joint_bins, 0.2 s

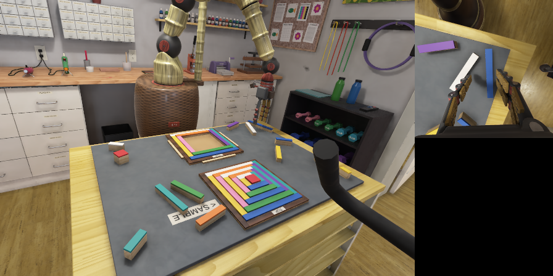R joints -56 18 40 92 -1 31 31, 331 440 924, 1 -1 -100, -44 90 -1, 65. Torso joints 309. Base. Camera 1253 -233 1322, -83 34 -44, 34 94 9

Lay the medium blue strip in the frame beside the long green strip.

125 131 127 125 127 130 130 125 128 128 128 128
